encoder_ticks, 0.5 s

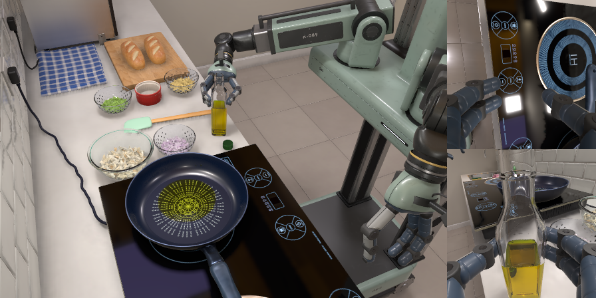R joints 28 76 27 76 -88 -14, 539 -161 119, 43 87 -24, 89 -45 0, 40, tips 0 -29 145, 12 29 146, -12 29 146. L joints 35 110 66 0 -86 139, 508 489 235, 34 24 -91, 94 -14 32, 46, tips 0 32 145, 12 -32 147, -12 -31 147. Torso joints 688. Camera 896 707 791, -29 -67 -68, -92 38 1
2367,2909,27,2917,1047,1888,40,0,-29,145,12,29,146,-12,29,146,2444,3304,66,2047,1074,3632,46,0,32,145,12,-32,147,-12,-31,147,688

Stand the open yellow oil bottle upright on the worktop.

2366,2901,29,2915,1050,1880,25,0,6,129,12,-1,135,-12,-1,135,2444,3303,66,2046,1074,3632,47,0,33,145,12,-32,147,-12,-31,147,689
